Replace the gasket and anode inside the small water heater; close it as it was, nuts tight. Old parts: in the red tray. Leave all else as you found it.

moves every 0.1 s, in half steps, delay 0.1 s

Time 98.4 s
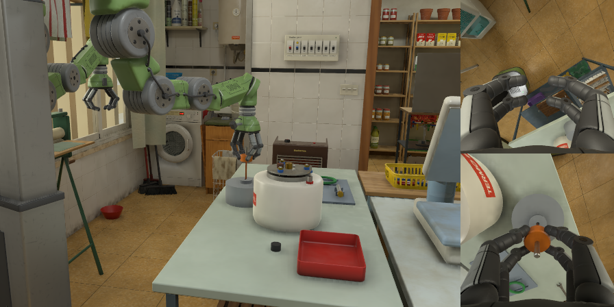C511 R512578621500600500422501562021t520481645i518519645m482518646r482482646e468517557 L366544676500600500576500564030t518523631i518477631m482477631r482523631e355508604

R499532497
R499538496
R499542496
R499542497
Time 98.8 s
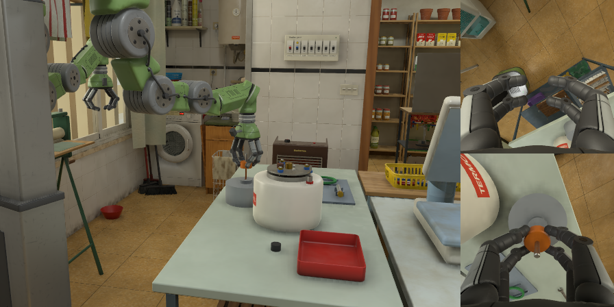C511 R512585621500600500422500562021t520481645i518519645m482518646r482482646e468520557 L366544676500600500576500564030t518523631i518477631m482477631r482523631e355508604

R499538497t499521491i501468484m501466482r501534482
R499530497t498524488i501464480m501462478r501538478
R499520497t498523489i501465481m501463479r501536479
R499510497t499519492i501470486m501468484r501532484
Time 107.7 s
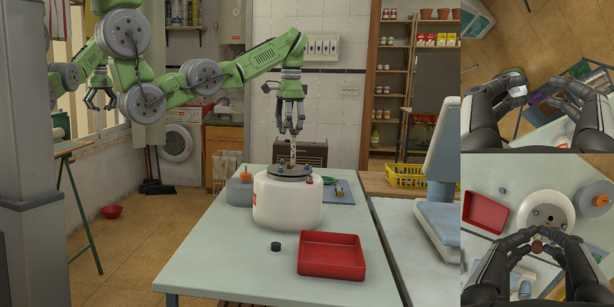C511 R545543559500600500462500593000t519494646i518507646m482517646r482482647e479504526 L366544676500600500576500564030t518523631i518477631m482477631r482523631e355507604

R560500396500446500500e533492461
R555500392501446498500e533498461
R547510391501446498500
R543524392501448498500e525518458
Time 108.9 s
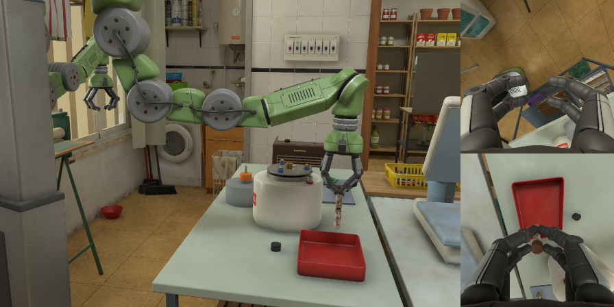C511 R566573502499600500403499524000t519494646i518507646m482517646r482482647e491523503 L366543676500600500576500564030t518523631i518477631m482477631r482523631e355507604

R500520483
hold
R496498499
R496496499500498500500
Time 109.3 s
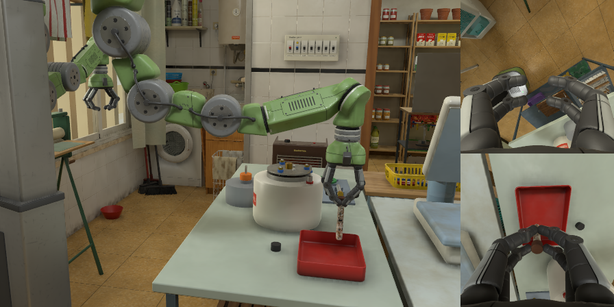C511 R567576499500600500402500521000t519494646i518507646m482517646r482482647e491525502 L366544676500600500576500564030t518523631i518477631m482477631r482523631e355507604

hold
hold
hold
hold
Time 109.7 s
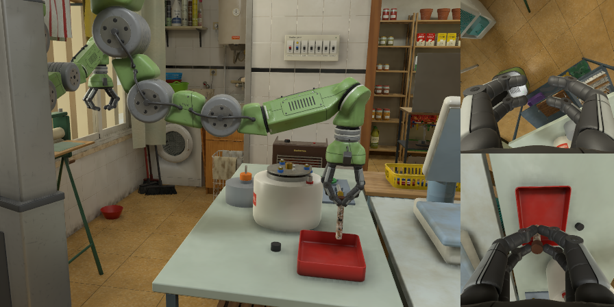C511 R567576499499600500402499520000t519494646i518507646m482517646r482482647e491525502 L366544676500600500576500564030t518523631i518477631m482477631r482523631e355507604

R497496501
R497496503
hold
hold
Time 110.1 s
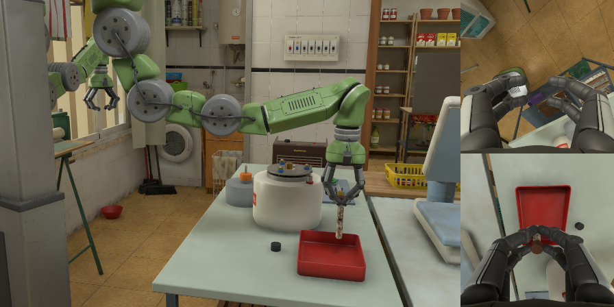C511 R567576500499600500402499520000t519494646i518507646m482517646r482482647e491525502 L366544676500600500576500564030t518523631i518477631m482477631r482523631e355507604

hold
hold
R499504521
R502512543501502498500
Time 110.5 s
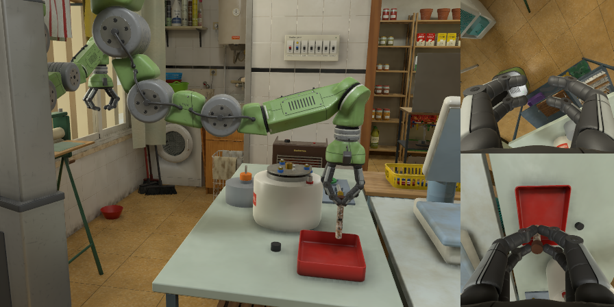C511 R567576500499600500402499520000t519494646i518507646m482517646r482482647e491525502 L366544676500600500576500564030t518523631i518477631m482477631r482523631e355507604

R503516558
R505520559499502497500
R502526547
R501530528
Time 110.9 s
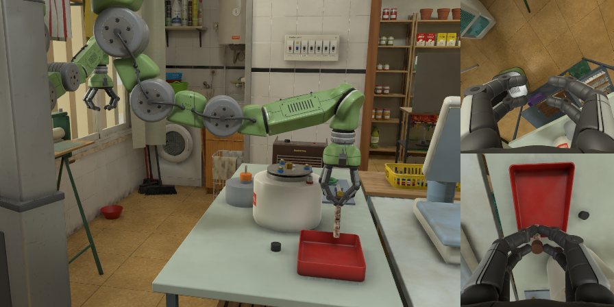C511 R568580512500600500402500521000t519494646i518507646m482517646r482482647e491526507 L366544676500600500576500564030t518523631i518477631m482477631r482523631e355507604

R499534510
R496534499
R494526481
R491516465
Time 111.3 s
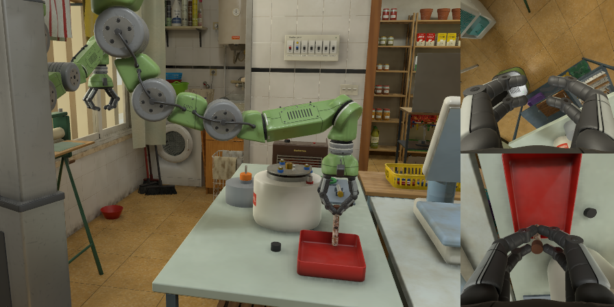C511 R568588513500600500402500521000t519494646i518507646m482517646r482482647e491529508 L366544676500600500576500564030t518523631i518477631m482477631r482523631e355507604

R487510453
R485510448
R483518445i500496499
R486524449
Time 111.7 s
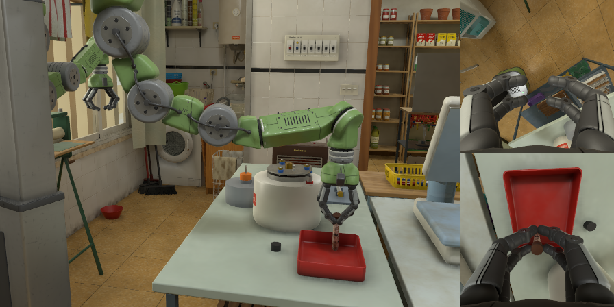C511 R566591504501600500402501521000t519494646i518507646m482516646r482482646e489531505 L366544676500600500576500564030t518523631i518477631m482477631r482523631e355507604

R488532451
R490536456
R491540461
R491542465
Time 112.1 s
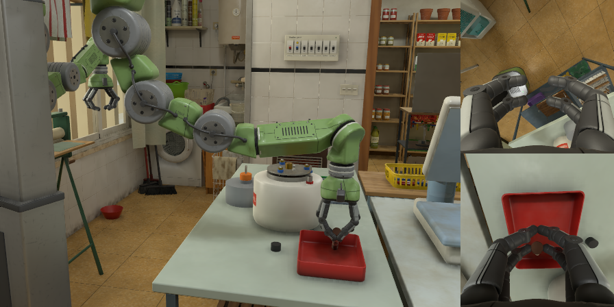C511 R564599493500600500402500521000t519494646i518507646m482516646r482482646e486535499 L366544676500600500576500564030t518523631i518477631m482477631r482523631e355507604

R492544474
R493542478
R494538487
R496532492
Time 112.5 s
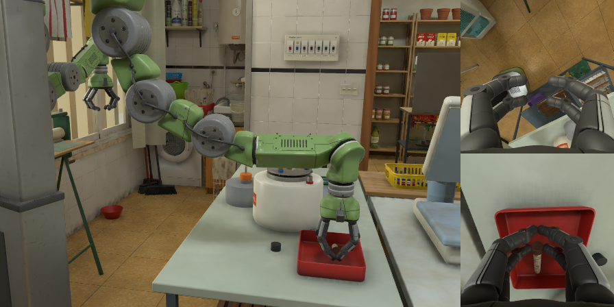C511 R563609488500600500402500521000t519494646i518507646m482516646r482482646e486537498 L366544676500600500576500564030t518523631i518477631m482477631r482523631e355507604

R496526494
R498520495
R497512497
hold
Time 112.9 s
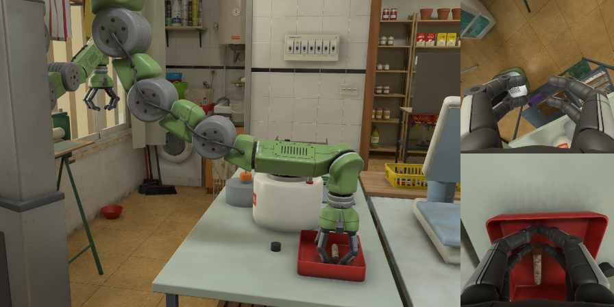C511 R563614487500600500402500521000t519494646i518507646m482516646r482482646e487538497 L366544676500600500576500564030t518523631i518477631m482477631r482523631e355507604

hold
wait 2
Rt500498500i500501499m500499499r500502499
Rt500489501i500510500m500503500r500498500
Rt500483500i500515500m500506500r500495500
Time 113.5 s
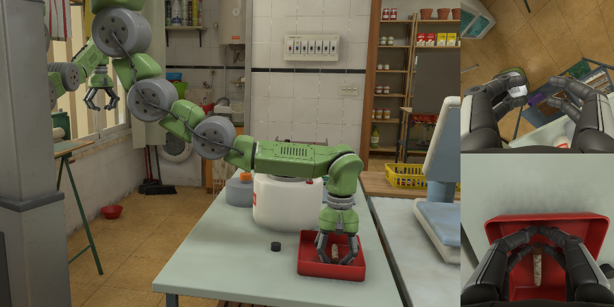C511 R562614487501600500402501521002t519491646i518509646m482518646r482482646e487538497 L366544676500600500576500564030t518523631i518477631m482477631r482523631e355507604

Ri500515501m500506500r500494500
Ri500509501r500496500
Rt500497500
hold
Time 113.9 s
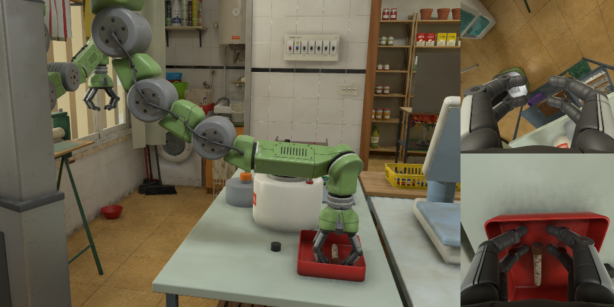C511 R562614487501600500402501521030t519477646i518523647m482523646r482477646e487538497 L366544676500600500576500564030t518523631i518477631m482477631r482523631e355507604

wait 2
R498494499
R498476499
R497456501
R499444504
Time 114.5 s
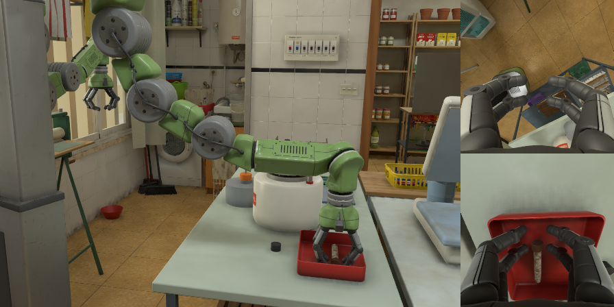C511 R563609487501600500402501521030t519477646i518523647m482523646r482477646e486537497 L366544676500600500576500564030t518523631i518477631m482477631r482523631e355507604

R496440511
R496438528
R497436545
R494430564
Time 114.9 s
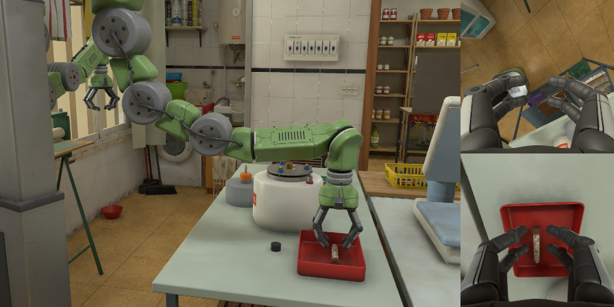C511 R562597493501600500402501521030t519477646i518523647m482523646r482477646e484535500 L366544676500600500576500564030t518523631i518477631m482477631r482523631e355507604

R490424577
R485422584501498503500
R483420585
R481420584502498501500
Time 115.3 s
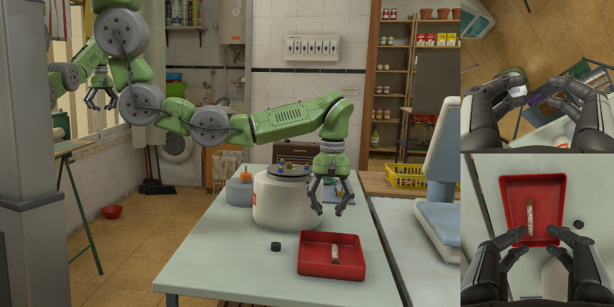C511 R560582508501600500402501520030t519477646i518523647m482524646r482477646e483532505 L366544676500600500576500564030t518523631i518477631m482477631r482523631e355507604

R477420583
R472428586499498502500
R467440592
R461460599501498503500
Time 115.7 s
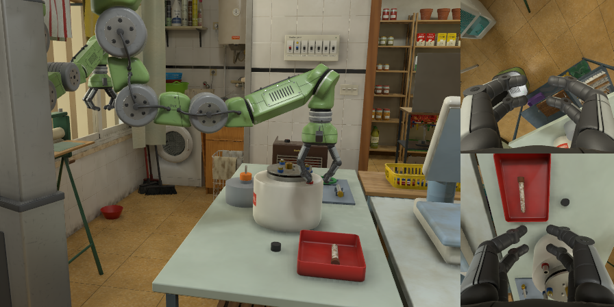C511 R555565529501600499402501519030t519477646i518523647m482524646r482477646e481523514 L366544676500600500576500564030t518523631i518477631m482477631r482523631e355507604

R453478602
R447488602502498501500
R444492597502498501500
R439496593
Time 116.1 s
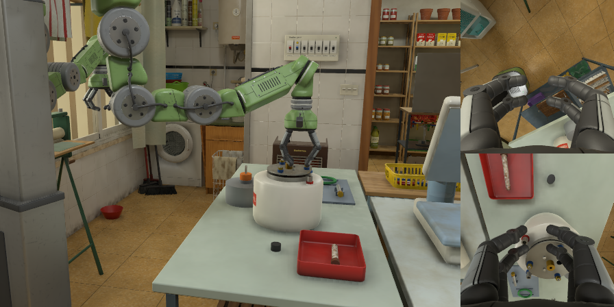C511 R546562548501600500402501518030t519477646i518523647m482524646r482477646e476521520 L366544676500600500576500564030t518523631i518477631m482477631r482523631e355507604

R437496588502498501500
R439496576500496500500
R444496563e479502524 Le501498503
R455496548
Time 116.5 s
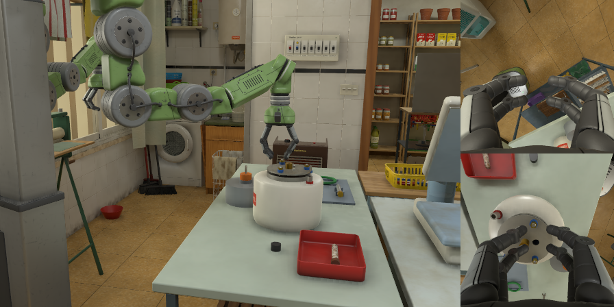C511 R531562568501600499401501516030t519477646i518523647m482524646r482477646e468520528 L366544676500600500576500564030t518523631i518477631m482477631r482523631e355507604

R467496533
R481498517
hold
hold
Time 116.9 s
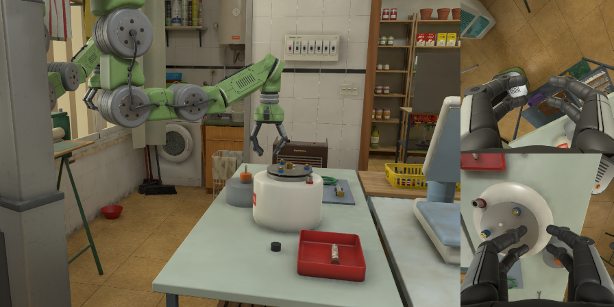C511 R527561573501600499401501516030t519477646i518523647m482524646r482477646e466520529 L366544676500600500576500564030t518523631i518477631m482477631r482523631e355507604

hold
hold
hold
R501500496
hold
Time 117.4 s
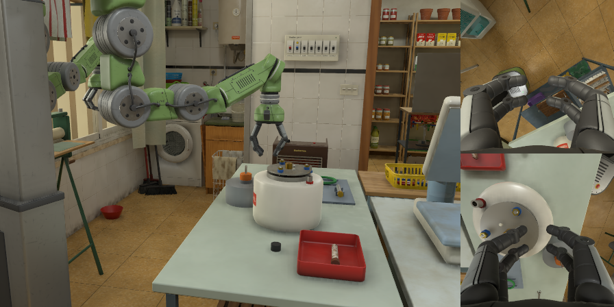C511 R527561573501600500401501516030t519477646i518523647m482524646r482477646e466520529 L366544676500600500576500564030t518523631i518477631m482477631r482523631e355507604

hold
hold
B501501498
B503504491
B506507481
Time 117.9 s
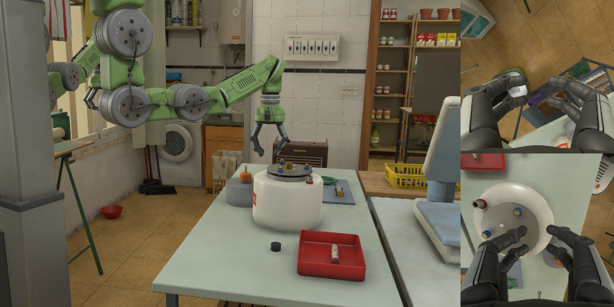C511 R527561572501600500401501516030t519477646i518523647m482524646r482477646e466520529 L366544676500600500577500564030t518523631i518477631m482477631r482523631e355507604

B510511470
B514515460
B517519451
B519522444
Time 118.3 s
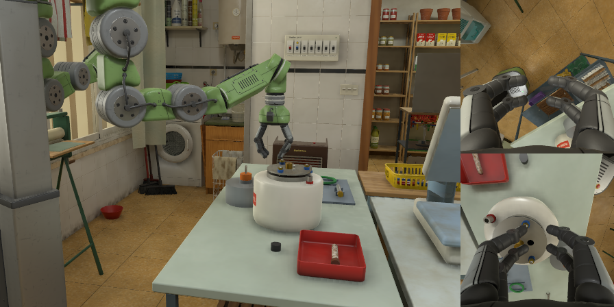C511 R531561564501600500403501526030t519477646i518523647m482524646r482477646e466520528 L381543683500600500583500556030t518523631i518477631m482477631r482523631e361507611

B522524437
B525526430
B526527426
B527528422
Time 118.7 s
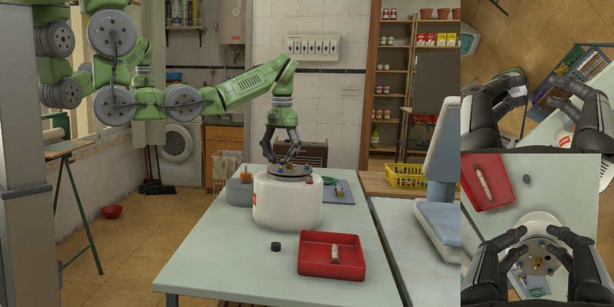C511 R534561546501600499412501547030t519477646i518523647m482524646r482477646e463520524 L414544695500600500593500537030t518523631i518477631m482477631r482523631e381507630

B528529419
B529530418
B529530419
B528529421
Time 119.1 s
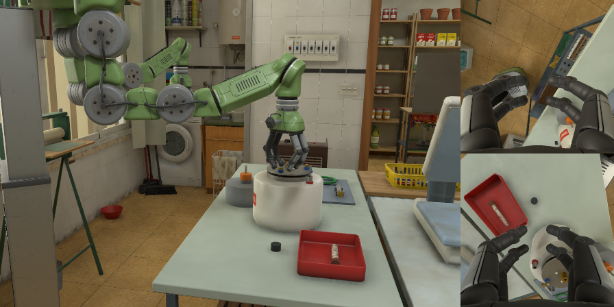C511 R534562527501600499423501564030t519477646i518523647m482524646r482477646e460520521 L449544699500600500599500516030t518523631i518477631m482477631r482523631e400507641

B527528423
B525526428
B523524434
B521522441
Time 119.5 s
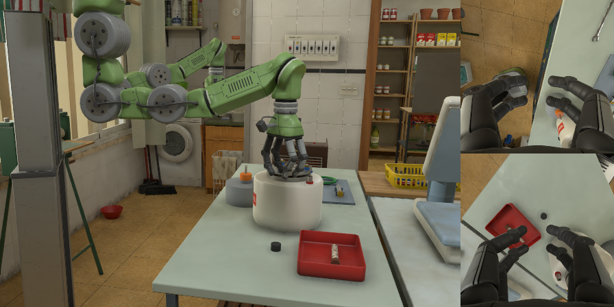C511 R530561507500600499442501581030t519477646i518523647m482524646r482477646e456520519 L489544694500600500600500491030t518523631i518477631m482477631r482523631e430507650

B518520448
B515517456
B511513466
B508509477
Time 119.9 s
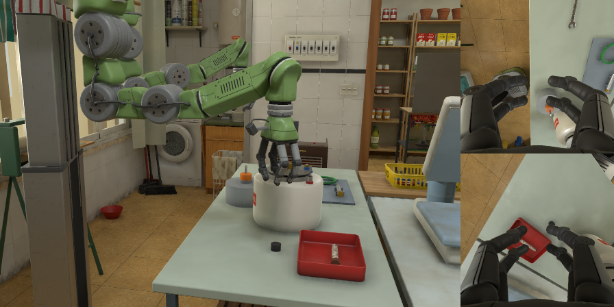C511 R525562496500600499453501588030t519477646i518523647m482524646r482477646e453520518 L510544687500600500598500478030t518523631i518477631m482477631r482523631e445507652

B505505486
B502503493
B499504492
B497508484
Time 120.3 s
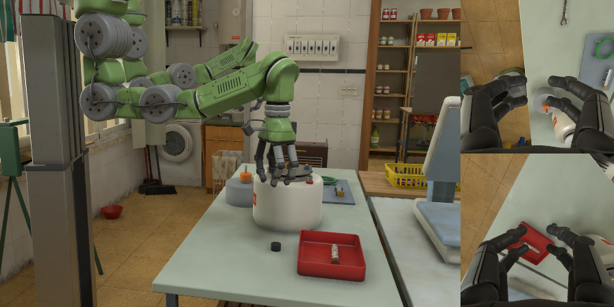C511 R523562493500600499456501590030t519477646i518523647m482524646r482477646e452520518 L514544685500600500597500475030t518523631i518477631m482477631r482523631e449507652

B496513473
B495518464
B495522455
B494526446
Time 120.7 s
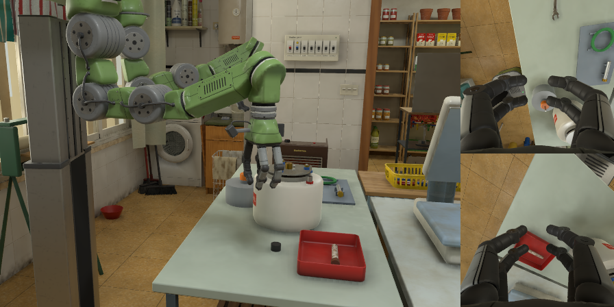C511 R511562487500600499465501594030t519477646i518523647m482524646r482477646e443520519 L522544678500600500594500465030t518523631i518477631m482477631r482523631e453507652

B493530439
B493533432
B493535427
B492537424
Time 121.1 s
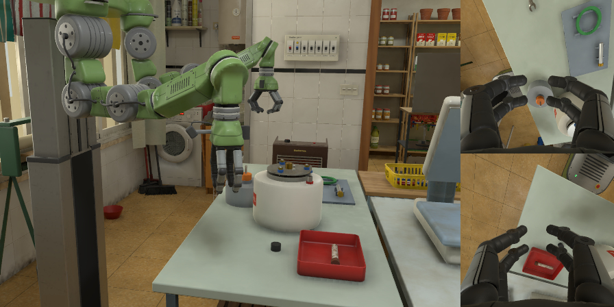C511 R491562479500600499482501598030t519477646i518523647m482524646r482477646e432520521 L533544666500600500587500450030t518523631i518477631m482477631r482523631e461507652

B491539420
B492540418
B492540418
B492539419
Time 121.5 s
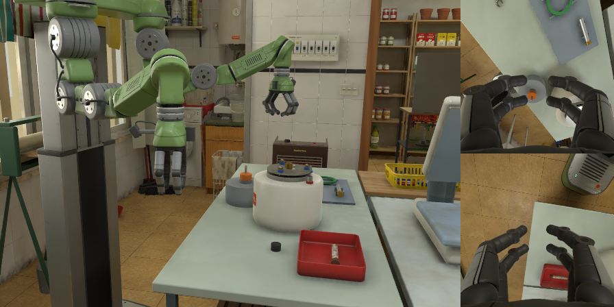C511 R456561475500600499508501600030t519477646i518523647m482524646r482477646e409520532 L547543644500600500570500429030t518523631i518477631m482477631r482523631e475507649

B492538421
B493536425
B493534430
B493531436
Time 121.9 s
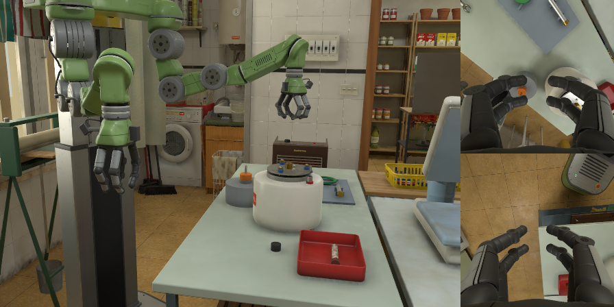C511 R428561478500600499531501595030t519477646i518523647m482524646r482477646e394520544 L554544622500600500552500415030t518523631i518477631m482477631r482523631e484507643

B493528442
B494524450
B495520458
B496516467
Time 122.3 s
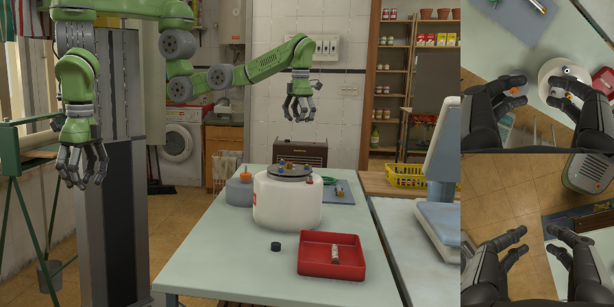C511 R409561484499600499545501589030t519477646i518523647m482524646r482477646e385520555 L556544607500600500538500408030t518523631i518477631m482477631r482523631e490507639

B497511477
B499506488
hold
hold
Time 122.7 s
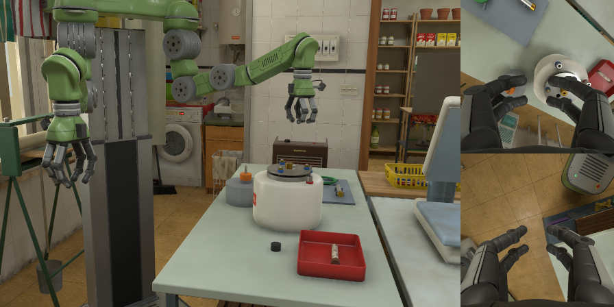C511 R404561486499600499549501587030t519477646i518523647m482524646r482477646e383520558 L556544602500600500534500406030t518523631i518477631m482477631r482523631e492507637

hold
hold
hold
hold
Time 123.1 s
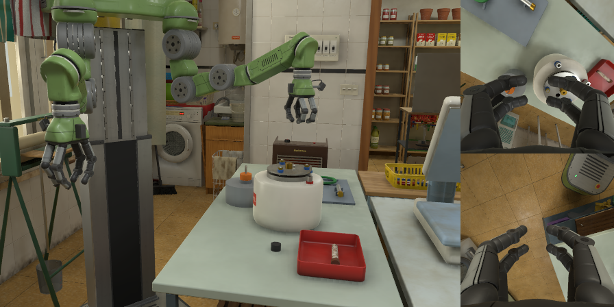C511 R403562486499600499549501587030t519477646i518523647m482524646r482477646e383520558 L556544602500600500534500406030t518523631i518477631m482477631r482523631e492507637

hold
hold
hold
R498502502 L498502502
R498514502e502516498 L498514502e502516498
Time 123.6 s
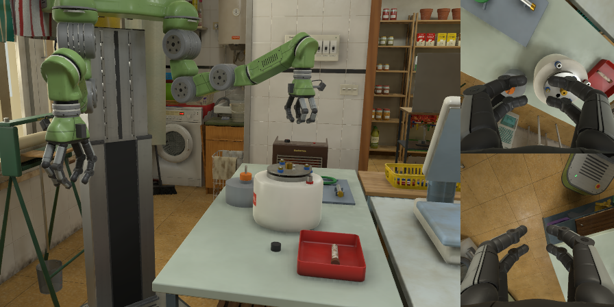C511 R404562486499600499549501587030t519477646i518523647m482524646r482477646e383520558 L556544602500600500534500406030t518523631i518477631m482477631r482523631e492507637

R498528502e502530498 L498528502e502530498
R498532502e502534498 L498532502e502534498
R500520502e502522498 L498520502e502522498
hold
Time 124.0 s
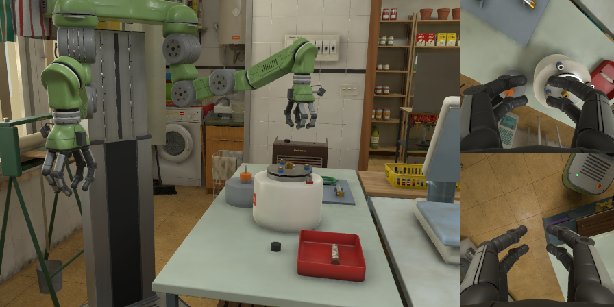C511 R403567486499600499549501587030t519477646i518523647m482524646r482477646e383525558 L556549602500600500534500406030t518523631i518477631m482477631r482523631e492512637

L498498502
hold
hold
hold
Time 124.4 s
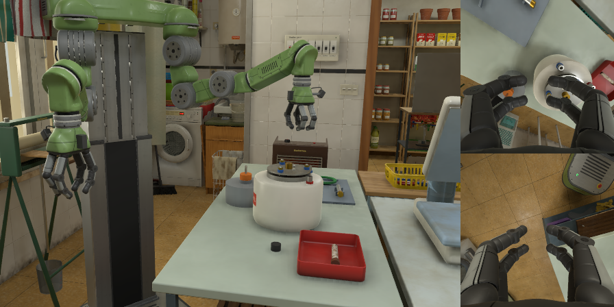C511 R404568486499600499549501587030t519477646i518523647m482524646r482477646e383526558 L556550602500600500534500406030t518523631i518477631m482477631r482523631e492513637

E505500
E522500
E549500
E582500
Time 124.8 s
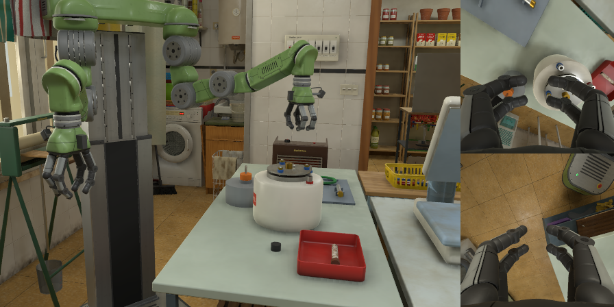C511 R404568486499600499549501587030t519477646i518523647m482524646r482477646e384526558 L556550602500600500534500406030t518523631i518477631m482477631r482523631e492513637

E611500
E636500
E652500
E660500
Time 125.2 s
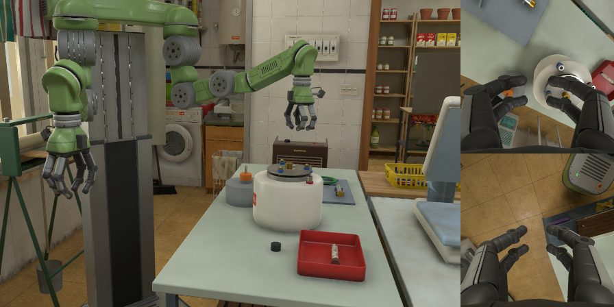C511 R404568486499600499549501587030t519477646i518523647m482524646r482477646e383526558 L556550602500600500534500406030t518523631i518477631m482477631r482523631e492513637

E657500
E646500
E626500
E599500
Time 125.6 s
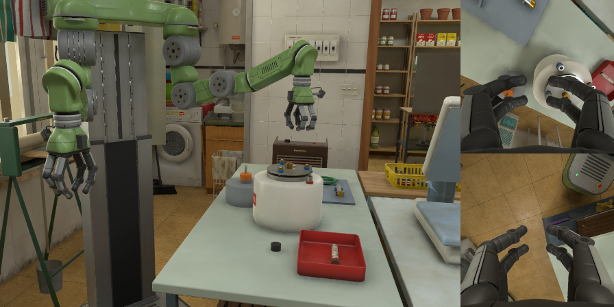C511 R404568486499600499549501587030t519477646i518523647m482524646r482477646e383526558 L556550602500600500534500406030t518523631i518477631m482477631r482523631e492513637

E566500
hold
hold
hold
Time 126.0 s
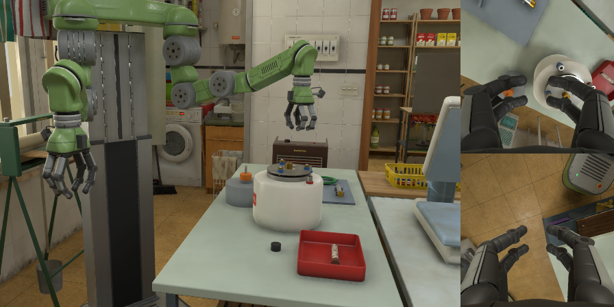C511 R404568486499600499549501587030t519477646i518523647m482524646r482477646e384526558 L556550602500600500534500406030t518523631i518477631m482477631r482523631e492513637

hold
hold
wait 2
L510506519500496500500
L524516538500490500500e513506513
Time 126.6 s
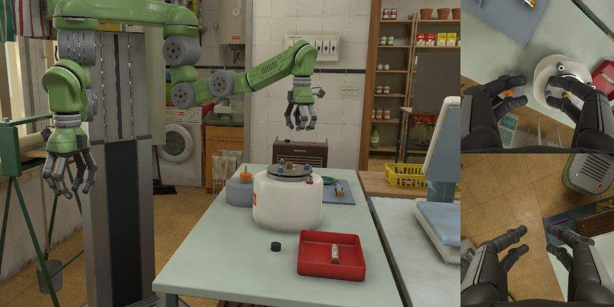C511 R404568486499600499549501587030t519477646i518523647m482524646r482477646e383526558 L556550603500600500535500406030t518523631i518477631m482477631r482523631e492513637

L536526559500486500500e518510520
R498498502 L544532574500484500500e521510528
L547534588500482500500e519512532
L546536596500480498500e520516536
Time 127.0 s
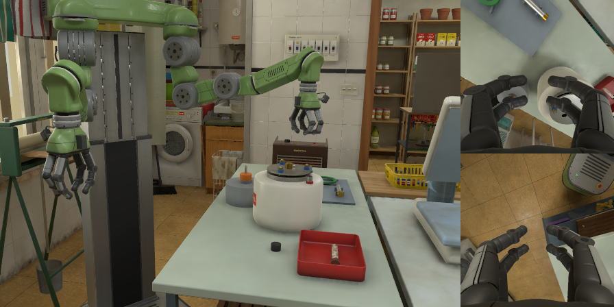C511 R404568486499600499549501587030t519477646i518523647m482524646r482477646e383526558 L566557618500600500546500411030t518523631i518477631m482477631r482523631e496515643

L542540600500478498500
L539540601500478498500
L535538605500478500500
L531538607500478500500
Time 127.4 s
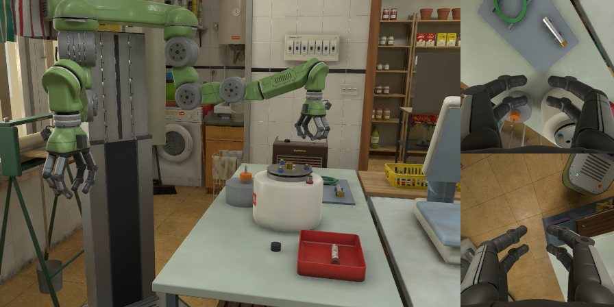C511 R404568486499600499549501587030t519477646i518523647m482524646r482477646e383526558 L575566640499600500560500420030t518523631i518477631m482477631r482523631e501520652

L525538608502480498500
L519540611502480498500
L514538613502478498500
L508538614500478498500
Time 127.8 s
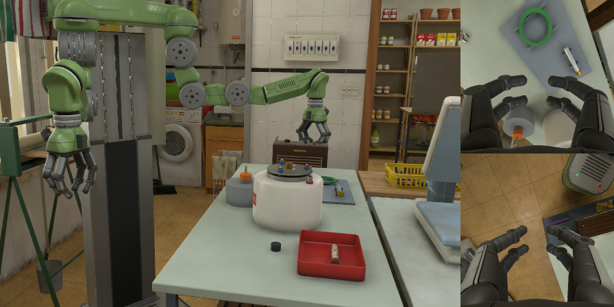C511 R404568486499600499549501587030t519477646i518523647m482524646r482477646e383526558 L580575664500600500572500430030t518523631i518477631m482477631r482523631e504524662

L504538612500480498500
L498540615502478500500
R498500500 L492538615502478500500
L488538616500478500500
